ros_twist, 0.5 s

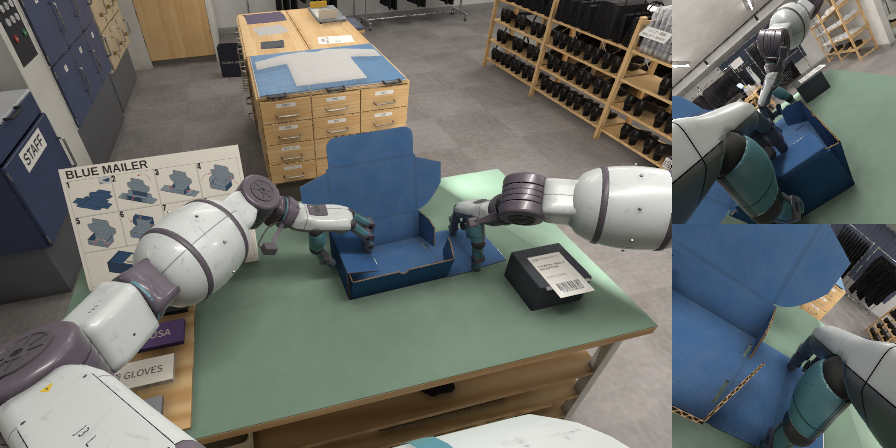R 756 -189 840, 1 0 -100, 100 2 1, 69, tips 22 -3 154, 21 120 154, 9 54 93. L 750 102 892, 6 -34 -94, -1 94 -34, 67, tips 22 -14 153, 30 -101 154, 6 -102 154. Base. Camera 89 253 1535, 76 -14 -64, -21 -98 -3

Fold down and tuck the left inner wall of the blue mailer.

right_twist: {linear: {x: -0.019, y: 0.016, z: 0.114}, angular: {x: 0.00, y: -0.04, z: -0.04}}
right_gripper: {position: 0.087}
right_thumb: {thumb_x: -0.005, thumb_y: -0.014, thumb_z: -0.003}
right_index: {index_x: 0.000, index_y: 0.018, index_z: -0.005}
right_middle: {middle_x: 0.000, middle_y: 0.000, middle_z: 0.000}
left_twist: {linear: {x: 0.000, y: 0.001, z: 0.000}, angular: {x: -0.01, y: -0.01, z: -0.01}}
left_gripper: {position: 0.068}
left_thumb: {thumb_x: 0.000, thumb_y: 0.000, thumb_z: 0.000}
left_index: {index_x: 0.000, index_y: 0.000, index_z: 0.000}
left_middle: {middle_x: 0.000, middle_y: 0.000, middle_z: 0.000}
cmd_vel: {linear: {x: 0.000, y: 0.000}, angular: {z: 0.000}}
